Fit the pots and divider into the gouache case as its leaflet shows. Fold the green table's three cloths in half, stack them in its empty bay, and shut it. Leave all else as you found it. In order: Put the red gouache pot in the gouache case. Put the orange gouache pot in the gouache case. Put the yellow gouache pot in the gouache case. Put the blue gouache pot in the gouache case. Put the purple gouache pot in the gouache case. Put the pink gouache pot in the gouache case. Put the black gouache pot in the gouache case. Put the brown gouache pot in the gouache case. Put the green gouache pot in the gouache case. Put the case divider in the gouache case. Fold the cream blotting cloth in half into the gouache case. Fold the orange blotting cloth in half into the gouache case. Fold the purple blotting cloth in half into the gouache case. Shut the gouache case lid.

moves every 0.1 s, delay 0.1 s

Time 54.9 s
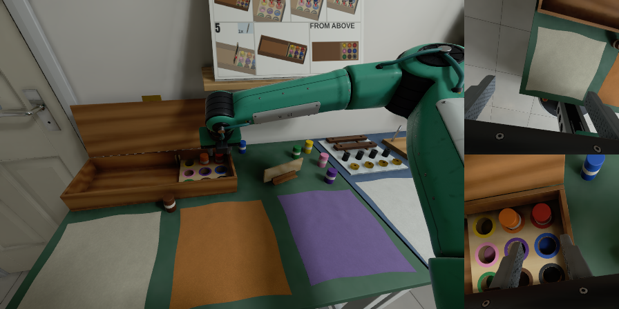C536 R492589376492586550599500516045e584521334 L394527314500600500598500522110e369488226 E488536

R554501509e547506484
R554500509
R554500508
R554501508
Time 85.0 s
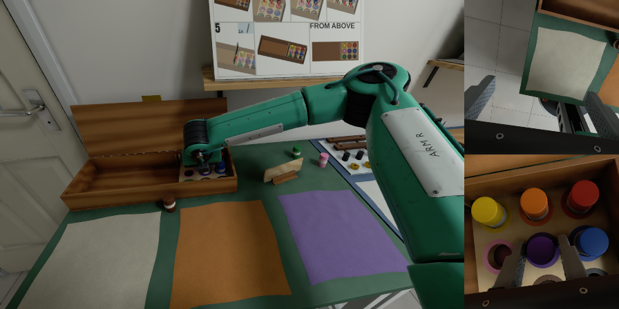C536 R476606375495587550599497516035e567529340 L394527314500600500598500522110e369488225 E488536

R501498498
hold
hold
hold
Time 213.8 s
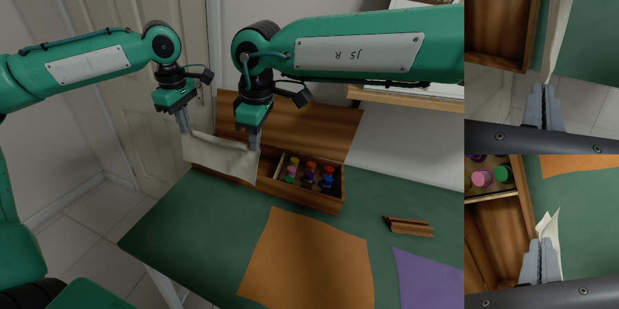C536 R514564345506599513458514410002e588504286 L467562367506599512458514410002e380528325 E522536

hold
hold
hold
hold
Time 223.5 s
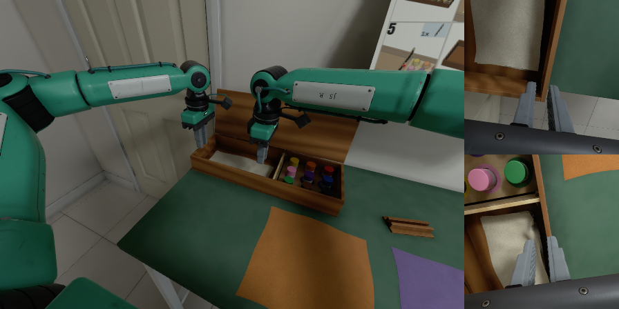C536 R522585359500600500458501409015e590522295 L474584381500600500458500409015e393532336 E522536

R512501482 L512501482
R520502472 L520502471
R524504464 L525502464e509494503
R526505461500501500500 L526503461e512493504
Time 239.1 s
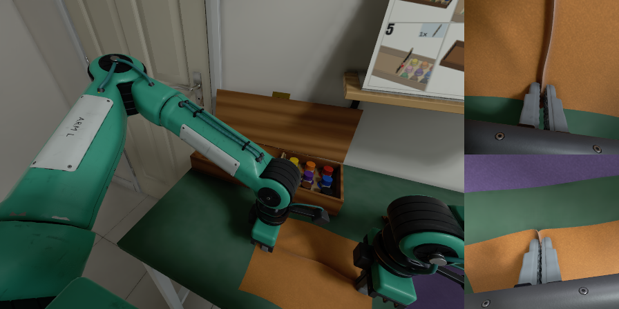C536 R568614288500600500457500410002e647532248 L520613311500600500457500410006e442527349 E522536

hold
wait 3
R500494500 L500494499
R499485500 L500485499
R499473499 L499473499
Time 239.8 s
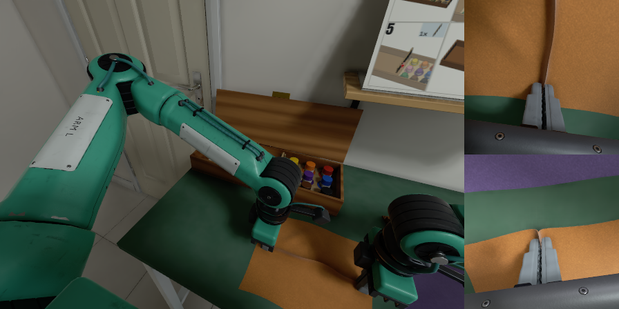C536 R568613288500600500457500410002e647531248 L520613311500600500457500410002e442526349 E522536

R499465498e499483488 L499465500
R498462499e498481489 L498462500
R496463501500500500500e496482493 L497463501
R491465505e493483500 L493465504
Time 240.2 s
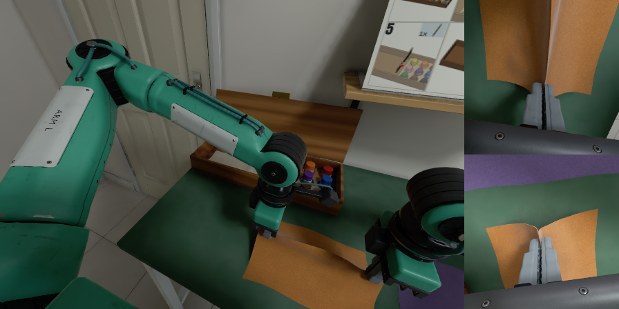C536 R568599288500600500457500410002e646525243 L520598311500600500457500410002e438520347 E522536

R486467509e489483507 L488468508
R480471512e484482516 L481471512501500500500
R476476515501500500500e481482521 L476475515
R473479516 L474478516501500500500
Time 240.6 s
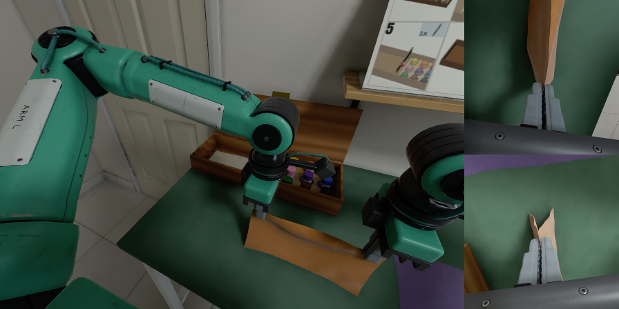C536 R562586292501600500457500410002e642517245 L514585315500600501457501410002e429516343 E522536

R473480516501500500500 L474480517501500500500
R473480517501499499500 L473481517
R473481517 L473481517501500500500e466502489
R473482518502500500500 L473481518501499499500
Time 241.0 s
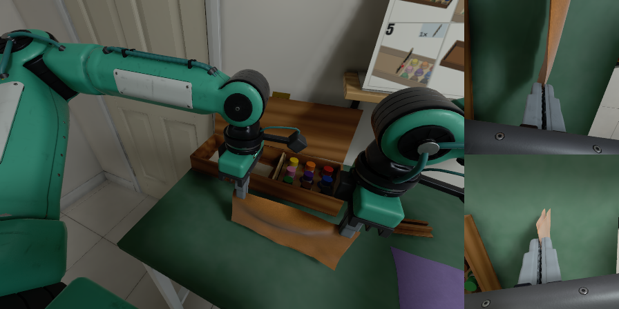C536 R551578299501600502457502410002e633510255 L503577322501600501457502410002e414516340 E522536

R474482519502500500500 L474481519502499499500
R476484522e474489519 L475484522
R477487525501500499500 L477487525502500500500
R478490527502500499500 L478490527502500500500
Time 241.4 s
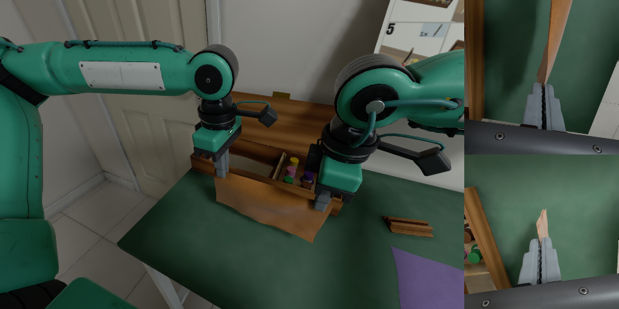C536 R540571308502600503457503410002e622505264 L493569331502600503457504410002e401518335 E522536

R479493529 L480492529502500500500e481508493
R481494530503500500500 L481494530502500500500e482507493
R482494530503500500500 L481494531503499500500
R482495530503499499500 L481495530503499499500
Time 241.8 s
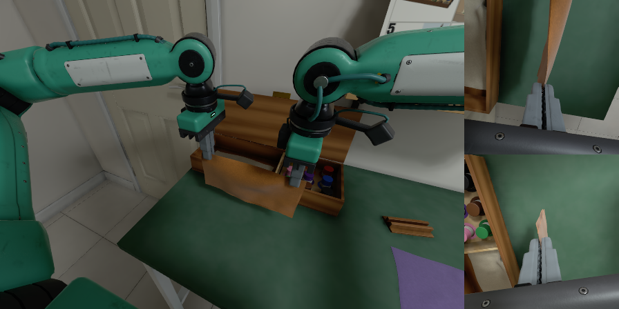C536 R532568321503600506457506410002e612503272 L484567343503600505457506410002e392522331 E522536

R481495530 L482494530
R481495530502500499500 L482494530502500499500
R482494530503500499500 L482494531503500500500
R484494531 L483495531503500500500
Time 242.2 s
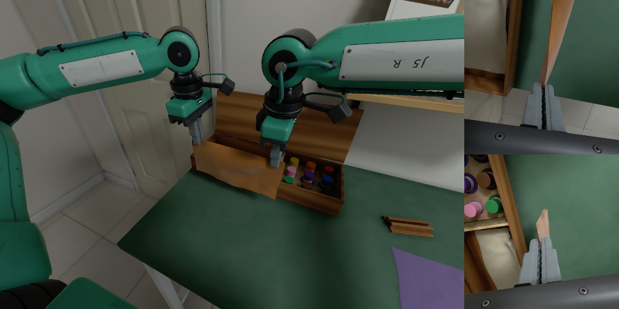C536 R524566334505600508458509410002e601504280 L476564356505600508458509410002e386527329 E522536

R487495532503500500500 L486495532503500500500e497503499
R493496534504500499500 L493496534503500499500e501500501
R500497536504500498500 L500496536504500498500
R507497535504500498500e485505509 L507497535505500498500
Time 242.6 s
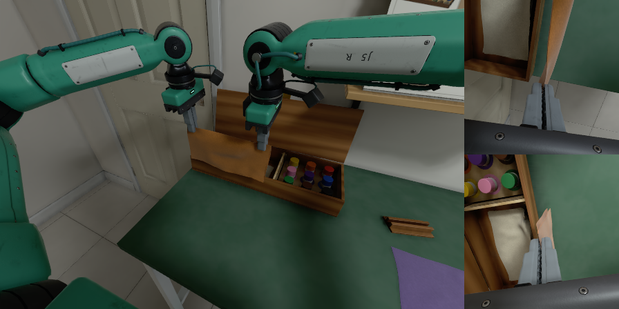C536 R519564346506599511458512410002e592505286 L472563369505599511458512410002e385528329 E522536

R513498535505500498500e490505507 L513498535505500498500
R516498533506500498500e493507507 L516499533505500498500
R517499533505500498500e494509508 L517499533505500498500
R516499533505500498500e492509508 L517500533505500498500
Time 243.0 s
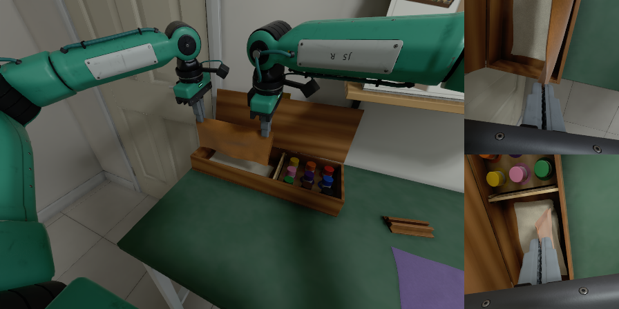C536 R524564363509598518459520411002e587507289 L476562385508598517458519411002e390528333 E522536

R516499533505500498500 L517500533505500498500
R517501533505500498500 L517501533505500498500
R517503533505500498500 L517503532505499498500
R516509531506500498500 L517509531506499497500e518502510
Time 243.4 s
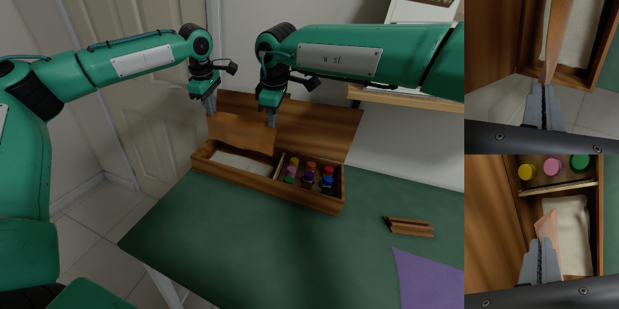C536 R531564378511597524459526412002e584511292 L483563400511597523459525412002e399527338 E522536

R514515528506500498500 L515515528506500497500
R511523521505500498500 L511522521505500498500
R507527514503500498500 L508528513504500498500
R504526507502500499500 L504525506
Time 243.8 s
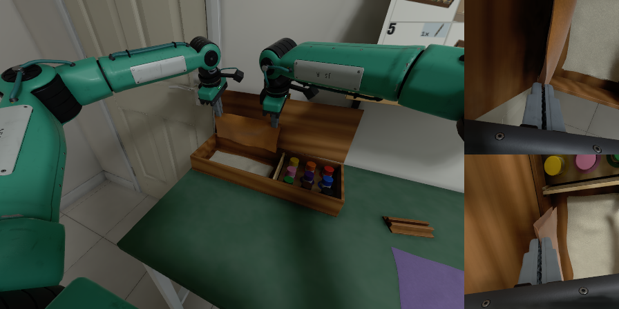C536 R536572389514594530460533414002e582517295 L488571411514595530460533414002e405530341 E522536

R501519501 L501519501
R501509498 L501510498
hold
R501499498
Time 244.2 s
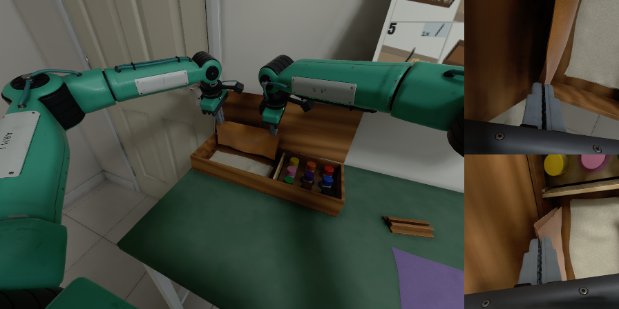C536 R536579390515594531460534415002e582521297 L489578412515594531461534415002e404534342 E522536

hold
hold
hold
hold
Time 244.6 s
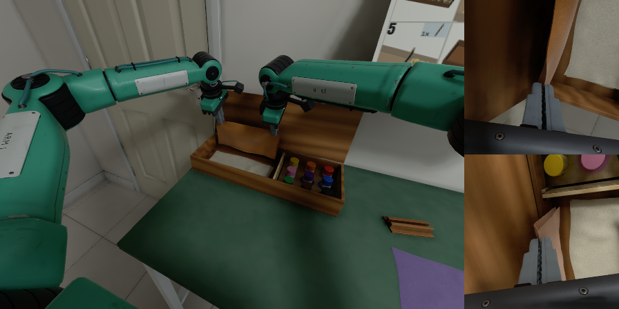C536 R536579390515594531460534415002e583521297 L489578412515594531461534415002e404534342 E522536

hold
hold
R500502499 L499502497500500501500
R500506498 L499505496499500501500
R501511498499500501500 L498510494498500501500
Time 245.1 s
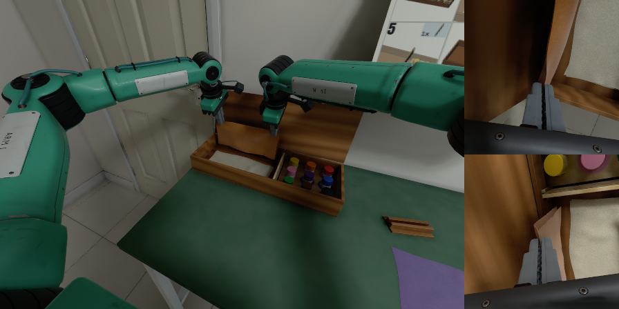C536 R536580390515594531460534415002e582521297 L489579412514594531461534415002e404534342 E522536

R501514498498500501500 L498512493497500501500e501502501
R500514496496500502500 L497511491495500503500
R497512492494500503500 L496508490492500504500
R496510488492500504500 L496508488491500504500
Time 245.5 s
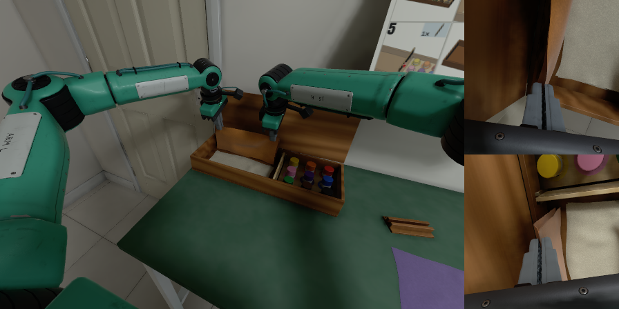C536 R536585389513595528460531414002e583524298 L488583410512596526460529413002e404534342 E522536

R495509486491500504500 L495508488491500504500
R494508486492500504500 L495509488493500504500
R494509486494500503500 L495509488495500503500
R495510486495500502500 L495510487496500502500
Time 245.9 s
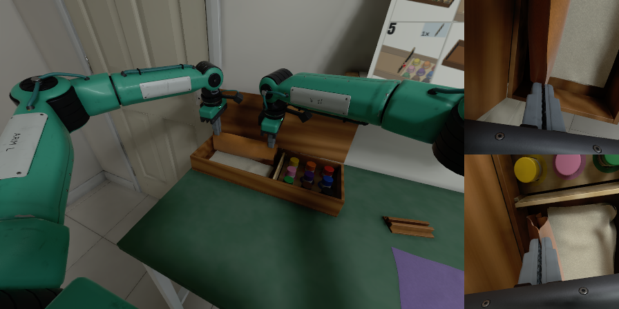C536 R534590385508598517459518411002e583528299 L486587405507599514459516410002e406535343 E522536

R495510486495500502500 L495511487495500502500
R495510486495500502500 L495511487495500502500
R495510486495500502500 L495511487496500502500
R495510487496500502500 L495511487497500502500
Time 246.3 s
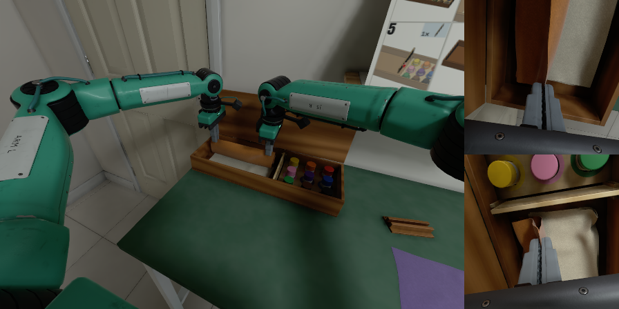C536 R532594380505599510458511410002e585530300 L484592401504600509458509410002e404537343 E522536

R494510487496500502500 L495511487497500501500e497502499
R495510487497500502500e500503501 L495510488497500501500
R495509487e502502500 L496509488
R495508487499500501500e503503500 L496510488499500501500
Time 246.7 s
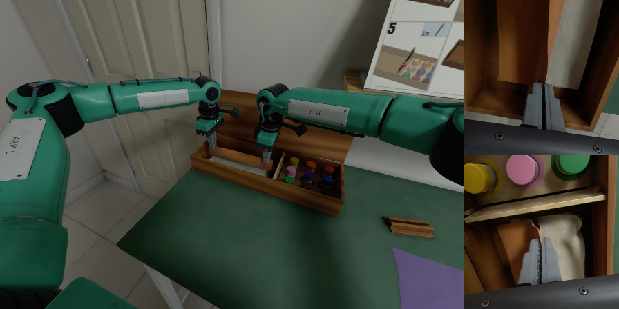C536 R529599374502600504458504409002e586532300 L481597396502600503458504409002e402538343 E522536

R495509487498500501500 L496510488499500501500
R496510487498500501500 L495510488498500501500
R495510487498500501500 L495511488498500501500
R495509487 L495511488
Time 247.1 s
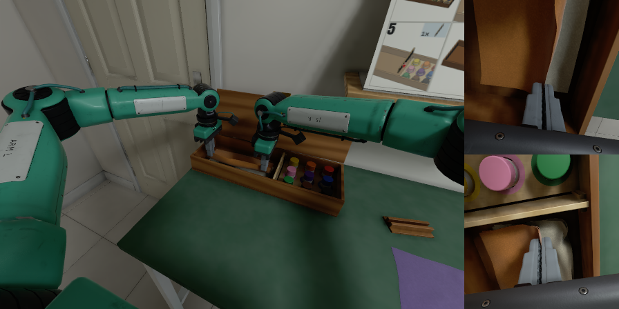C536 R527603370501600502458502409002e588532300 L479602391501600502458502409002e400540342 E522536

R495509487 L496510488499500500500
R496507489 L496508490499500500500
R497505492 L498506493
R499502496499500501500 L499503496
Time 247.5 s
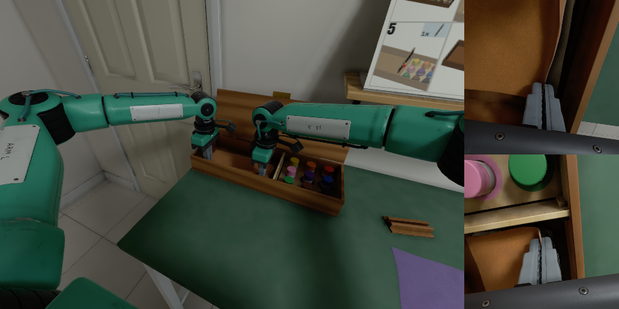C536 R525607365501600501458501409002e589533300 L477607387500600500458500409002e397542341 E522536

L500500498
R501499499500500500500
hold
R500499498500500500513 L501498499500500500513
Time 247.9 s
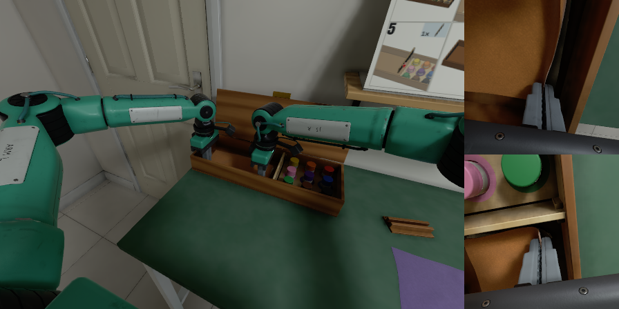C536 R524608364500600500458500409002e589534300 L477608386500600500458500409002e396543341 E522536

R500499498500500500500
hold
hold
R501498499
R501495499 L500495499
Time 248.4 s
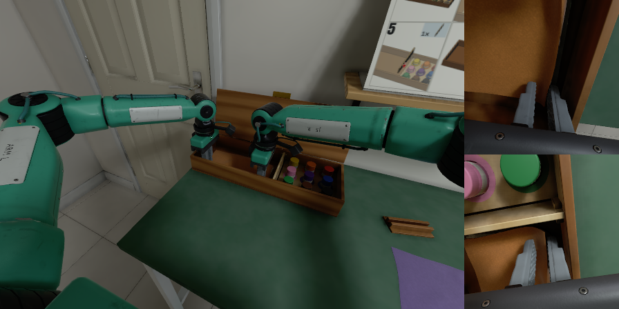C536 R524608364500600500458500409015e589534300 L477608386500600499458500409015e396543341 E522536

R501490499 L500490499
R500484499 L500483499
R500477498 L500477498
R500471497 L500471498e502488498
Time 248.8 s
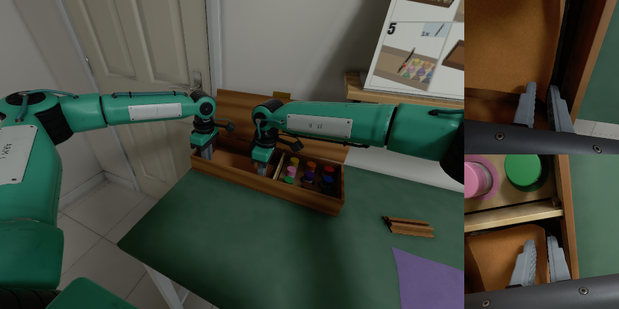C536 R524605364500600500458500409015e589532299 L477604386500600499458500409015e396542340 E522536

R500468496 L500468497
R498468494 L499464494
R497469492 L497465491
R495476488 L495473488
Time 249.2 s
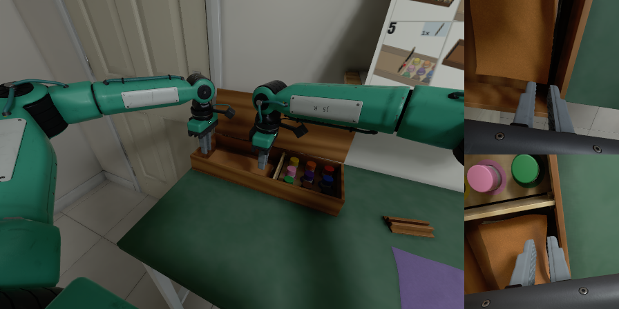C536 R524594363500600500458500409015e589526297 L477593386500600500458500409015e396536339 E522536

R495484487 L495482487
R497493490 L496491491
hold
R500499498
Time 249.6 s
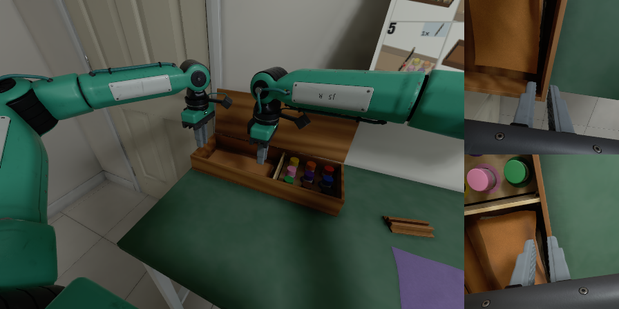C536 R522585359500600500458500409015e590522296 L475583381501600500458500409015e393535337 E522536

L501500499
hold
hold
hold
L501499498
